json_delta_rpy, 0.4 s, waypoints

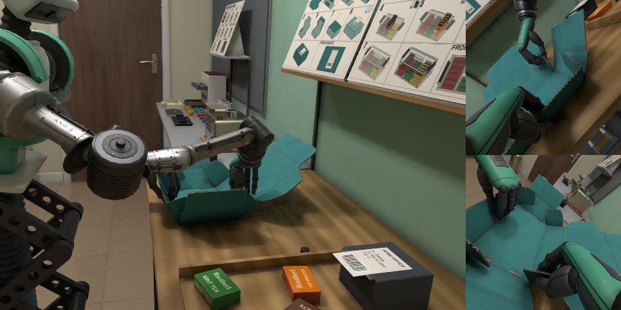R 567 -111 66, 0 0 -100, 5 100 0, 0, tips 16 39 123, 23 50 124, 4 53 125, -13 55 122, -28 51 109. L 398 -1 28, 25 -2 -97, -94 25 -25, 0, tips 15 -40 123, 22 -55 125, 5 -51 126, -12 -45 120, -28 -50 109. Base. Camera 312 -1041 459, 24 93 -28, 97 -24 3

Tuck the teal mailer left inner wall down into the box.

{"right": {"position": {"x": -3.6, "y": 0.5, "z": -1.3}, "rotation": {"roll": 0.4, "pitch": -3.3, "yaw": -0.7}, "thumb": {"thumb_x": 2.7, "thumb_y": 25.4, "thumb_z": -11.9}, "index": {"index_x": -2.8, "index_y": -13.6, "index_z": -6.3}, "middle": {"middle_x": 0.9, "middle_y": -9.3, "middle_z": -4.5}, "ring": {"ring_x": 0.8, "ring_y": -5.6, "ring_z": -2.6}, "little": {"little_x": 0.2, "little_y": 0.3, "little_z": 0.0}}, "left": {"position": {"x": 0.4, "y": 0.9, "z": -5.9}, "rotation": {"roll": 0.3, "pitch": 0.7, "yaw": -0.1}, "thumb": {"thumb_x": -4.4, "thumb_y": -23.2, "thumb_z": -11.1}, "index": {"index_x": -1.6, "index_y": 14.0, "index_z": -6.0}, "middle": {"middle_x": 0.2, "middle_y": 6.6, "middle_z": -2.8}, "ring": {"ring_x": 0.5, "ring_y": 1.8, "ring_z": -0.9}, "little": {"little_x": 0.2, "little_y": -0.8, "little_z": 0.0}}, "base": {"forward": -0.1, "left": 0.0, "turn_left": 0.0}}
